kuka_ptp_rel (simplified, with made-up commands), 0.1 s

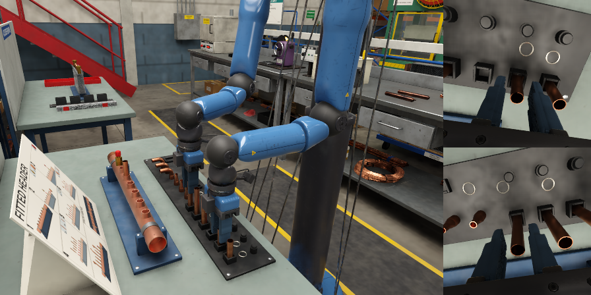R joints -39 10 83 0 -93 33, 407 47 78, 0 0 -100, -10 100 0, 32. L joints 6 -7 97 0 -90 0, 389 247 46, 0 0 -100, -10 100 0, 32. Torso joints 839. Base. Camera 647 860 555, -36 -85 -38, -93 38 2

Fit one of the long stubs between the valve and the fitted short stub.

R: PTP_REL {A1 0.06, A2 0.06, A3 -0.55, A4 0.01, A5 0.50, A6 -0.06}
L: PTP_REL {A1 -0.05, A2 0.11, A3 -0.57, A4 -0.01, A5 0.46, A6 0.05}
